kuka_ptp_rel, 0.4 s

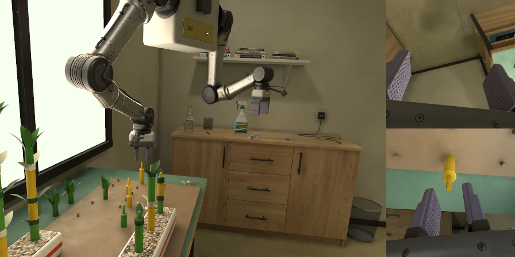R joints 6 46 -108 113 -8 -68 152, -22 -206 122, 0 0 -100, -73 -69 0, 31. L joints -16 14 -3 133 14 -115 13, 273 264 309, 0 0 -100, 0 -100 0, 94. Torso joints 652. Base. Camera 758 -923 441, -58 79 -18, 80 60 4

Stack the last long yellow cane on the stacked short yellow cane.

R: PTP_REL {A1 0.82, A2 -2.56, A3 -0.30, A4 -8.45, A5 0.86, A6 6.34, A7 1.28}
L: PTP_REL {A1 0.02, A2 0.01, A3 0.02, A4 0.07, A5 0.02, A6 -0.09, A7 0.01}
